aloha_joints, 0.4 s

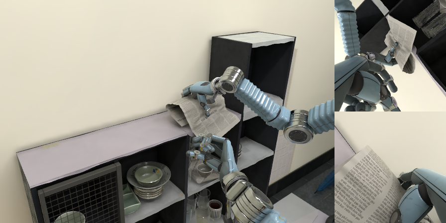R joints 47 13 -11 92 -14 -87 22, 675 -170 645, 5 -26 -97, 98 -19 11, 104, tips 17 27 127, 25 153 128, 6 143 128, -11 154 123, -27 146 105. L joints -10 16 1 128 -101 30 39, 485 146 668, 96 26 5, -25 96 -14, 37, tips 16 -63 127, 25 -117 128, 6 -116 127, -9 -63 72, -20 -61 62. Torso joints 428. Camera 122 753 1091, 56 -73 -40, -79 -61 1
[-0.172, 0.275, 0.021, 2.239, -1.757, 0.518, 0.672, 0.35, 0.016, -0.063, 0.127, 0.025, -0.117, 0.128, 0.006, -0.116, 0.127, -0.009, -0.063, 0.072, -0.020, -0.061, 0.062, 0.812, 0.223, -0.190, 1.597, -0.243, -1.516, 0.385, 0.96, 0.017, 0.027, 0.127, 0.025, 0.153, 0.128, 0.006, 0.143, 0.128, -0.011, 0.154, 0.123, -0.027, 0.146, 0.105, 0.428]

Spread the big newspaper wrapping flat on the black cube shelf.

[-0.173, 0.275, 0.021, 2.240, -1.758, 0.518, 0.672, 0.34, 0.016, -0.061, 0.127, 0.025, -0.117, 0.127, 0.006, -0.117, 0.127, -0.009, -0.063, 0.072, -0.020, -0.061, 0.062, 0.740, 0.285, -0.172, 1.692, 0.009, -1.354, 0.192, 0.83, 0.016, 0.033, 0.128, 0.024, 0.148, 0.129, 0.006, 0.137, 0.128, -0.011, 0.154, 0.123, -0.027, 0.145, 0.106, 0.428]
